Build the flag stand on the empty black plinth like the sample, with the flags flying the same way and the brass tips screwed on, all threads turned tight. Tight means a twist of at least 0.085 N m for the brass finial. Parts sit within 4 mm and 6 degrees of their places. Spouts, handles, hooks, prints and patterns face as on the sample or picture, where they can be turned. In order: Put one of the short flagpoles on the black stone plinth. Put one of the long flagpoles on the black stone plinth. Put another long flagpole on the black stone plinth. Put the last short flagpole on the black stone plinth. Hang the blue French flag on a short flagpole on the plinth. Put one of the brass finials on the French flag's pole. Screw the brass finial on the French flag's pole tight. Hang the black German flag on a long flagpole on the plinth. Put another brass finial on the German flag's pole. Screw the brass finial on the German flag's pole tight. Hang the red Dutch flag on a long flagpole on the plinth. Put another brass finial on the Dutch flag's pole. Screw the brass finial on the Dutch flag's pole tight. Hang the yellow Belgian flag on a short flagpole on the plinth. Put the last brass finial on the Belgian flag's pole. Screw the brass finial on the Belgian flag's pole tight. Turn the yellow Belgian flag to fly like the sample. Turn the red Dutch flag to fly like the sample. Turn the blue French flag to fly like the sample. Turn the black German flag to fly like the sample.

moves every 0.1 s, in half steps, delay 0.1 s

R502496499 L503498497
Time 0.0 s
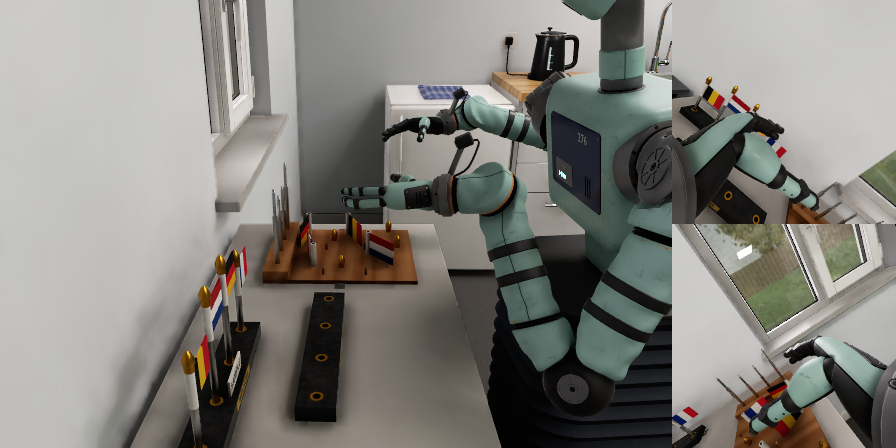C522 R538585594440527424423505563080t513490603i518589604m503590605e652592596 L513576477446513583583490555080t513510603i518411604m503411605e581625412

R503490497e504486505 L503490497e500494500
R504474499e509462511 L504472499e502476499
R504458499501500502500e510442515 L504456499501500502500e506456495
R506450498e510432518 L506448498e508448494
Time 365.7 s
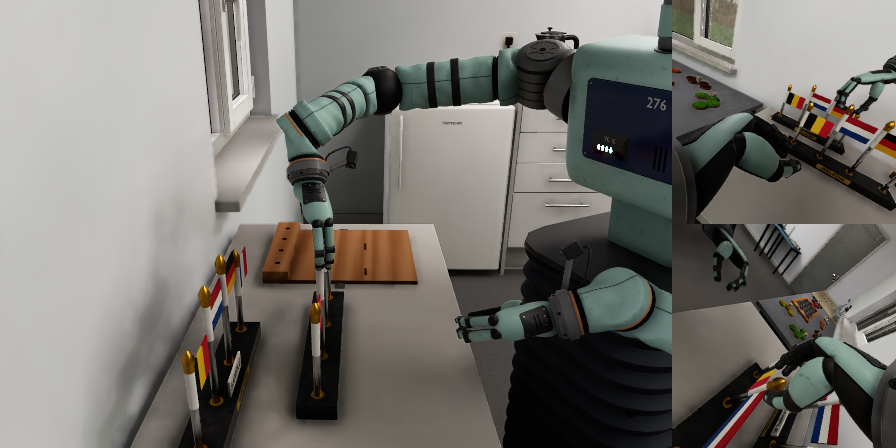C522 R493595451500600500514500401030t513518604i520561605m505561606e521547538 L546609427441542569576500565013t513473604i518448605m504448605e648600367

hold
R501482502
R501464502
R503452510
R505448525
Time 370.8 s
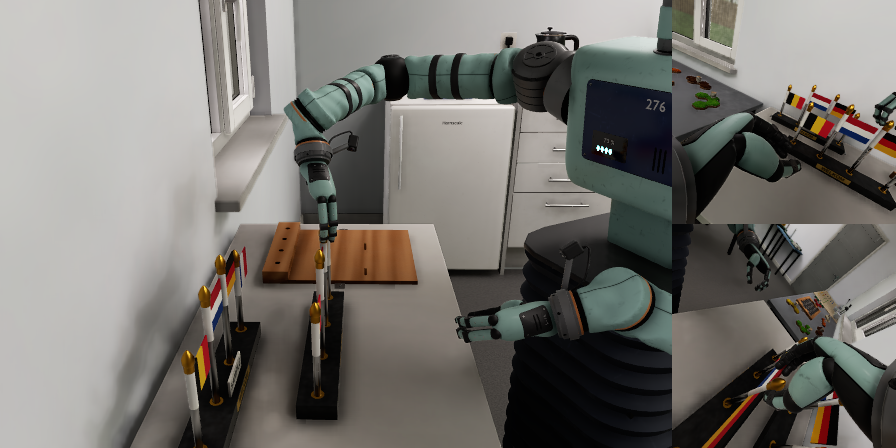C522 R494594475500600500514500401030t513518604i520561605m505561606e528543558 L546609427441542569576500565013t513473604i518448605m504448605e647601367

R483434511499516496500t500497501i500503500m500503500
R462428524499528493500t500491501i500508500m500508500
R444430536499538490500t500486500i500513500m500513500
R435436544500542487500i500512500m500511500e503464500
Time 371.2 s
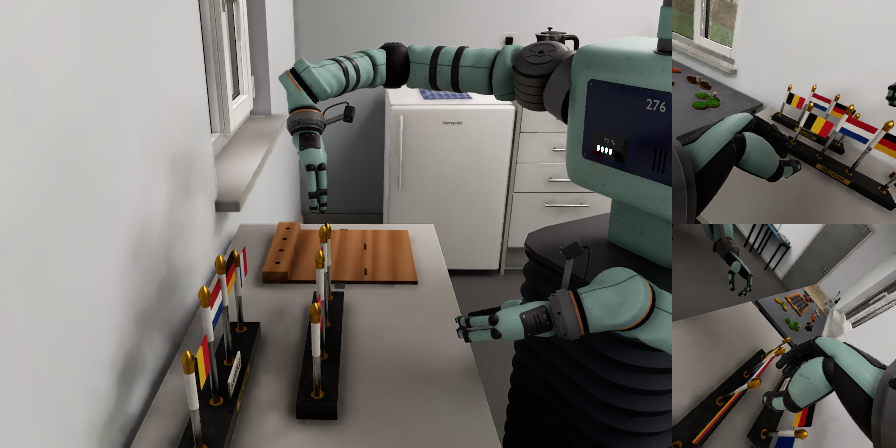C522 R489580478503600499501499400037t513515605i520564606m506564606e529537560 L546609427441542569576500565013t513473604i518448605m504448605e647601367

R428444548498544488500
R422454553498544491500
R420468554498542491500
R419480552497540490500
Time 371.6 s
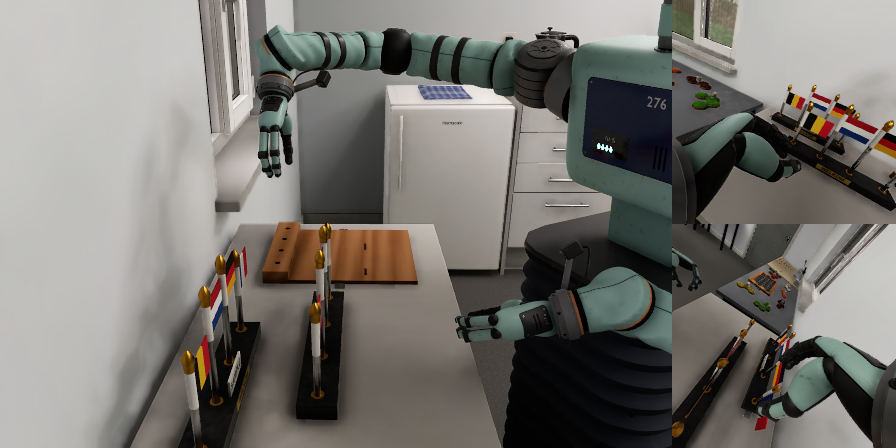C522 R475569487511599496473499404058t513504604i520575606m506575606e529531559 L546609427441542569576500565013t513473604i518448605m504448605e648600367

R423490551495540491500
R441494539496532495500
R462498526499520498500
R482500513500510500500
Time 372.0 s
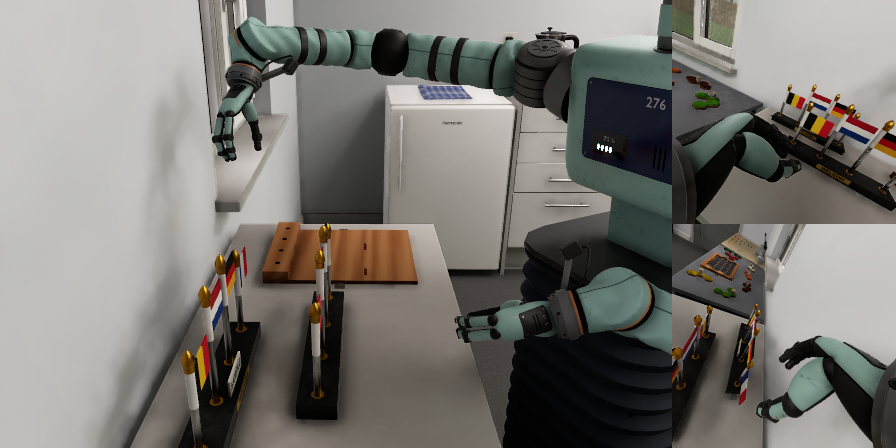C522 R457566499517598488444500417059t513504604i520576606m506575606e527531555 L546609427441543569576500565013t513473604i518448605m504448605e648600367

hold
hold
hold
hold
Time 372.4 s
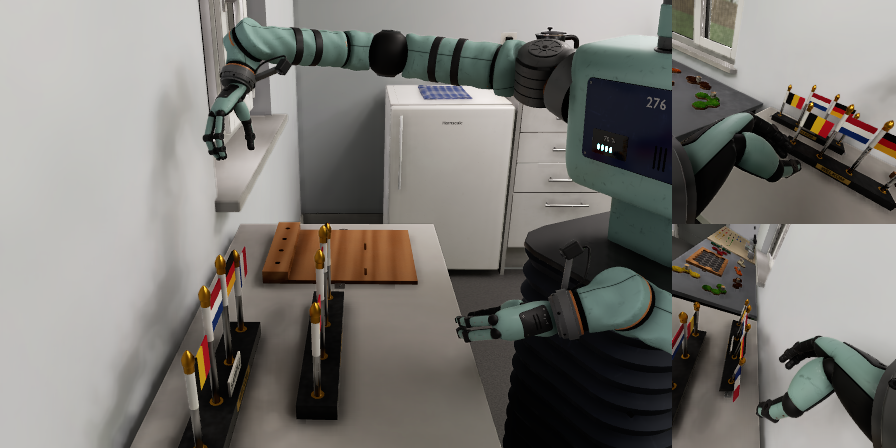C522 R454566501517598487440500420059t513504604i520576606m506575606e526531554 L546609427441542569576500565013t513473604i518448605m504448605e648600367

hold
hold
hold
hold
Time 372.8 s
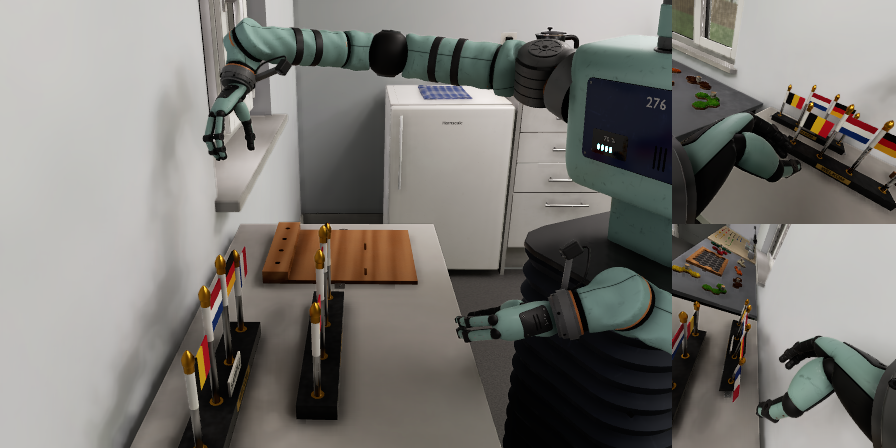C522 R454566501516598487440500420059t513504604i520576606m506575606e526531554 L546609427441542569576500565013t513473604i518448605m504448605e648600367

hold
hold
hold
hold
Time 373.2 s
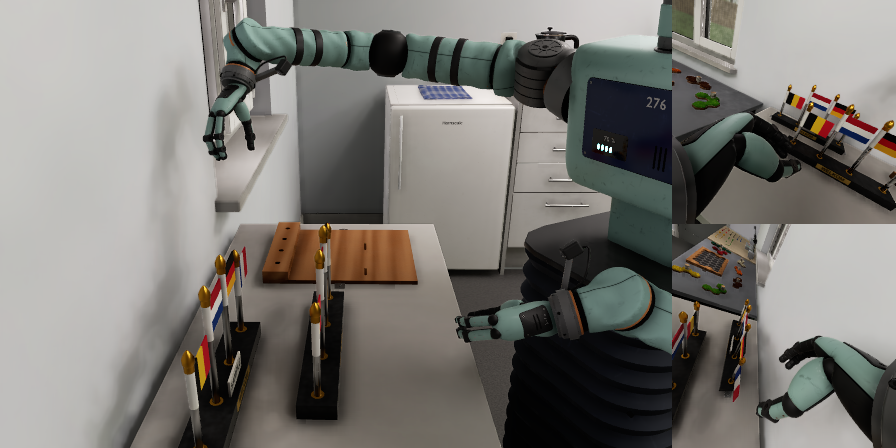C522 R454566501516598487440500420059t513504604i520576606m506575606e526531554 L546609427441542569576500565013t513473604i518448605m504448605e648600367

done
